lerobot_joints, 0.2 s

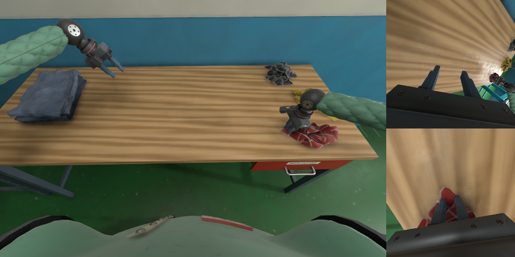R joints 58 75 -84 112 72 -70 -54, 611 -485 813, 0 1 -100, 100 7 0, 22. L joints 68 62 -71 97 104 -73 35, 796 357 1021, 4 -50 -87, 8 -86 50, 51. Torso joints 747. Base. Head 0 54. Camera 134 0 1495, 58 0 -82, 0 -100 0
{"right_j1.pos": 58.2, "right_j2.pos": 75.0, "right_j3.pos": -84.3, "right_j4.pos": 111.8, "right_j5.pos": 72.4, "right_j6.pos": -69.6, "right_j7.pos": -54.2, "right_grip.pos": 20, "left_j1.pos": 68.4, "left_j2.pos": 62.0, "left_j3.pos": -70.6, "left_j4.pos": 96.9, "left_j5.pos": 104.3, "left_j6.pos": -72.8, "left_j7.pos": 34.7, "left_grip.pos": 46, "t1.pos": 746.8, "forward.pos": 0.0, "left.pos": 0.0, "turn_left.pos": 0.0, "pan.pos": 0.0, "tilt.pos": 54.3}

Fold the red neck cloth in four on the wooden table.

{"right_j1.pos": 58.1, "right_j2.pos": 75.0, "right_j3.pos": -84.3, "right_j4.pos": 111.8, "right_j5.pos": 72.4, "right_j6.pos": -69.5, "right_j7.pos": -54.2, "right_grip.pos": 15, "left_j1.pos": 68.4, "left_j2.pos": 62.0, "left_j3.pos": -70.6, "left_j4.pos": 96.9, "left_j5.pos": 104.3, "left_j6.pos": -72.8, "left_j7.pos": 34.7, "left_grip.pos": 46, "t1.pos": 746.7, "forward.pos": 0.0, "left.pos": 0.0, "turn_left.pos": 0.0, "pan.pos": 0.1, "tilt.pos": 54.3}
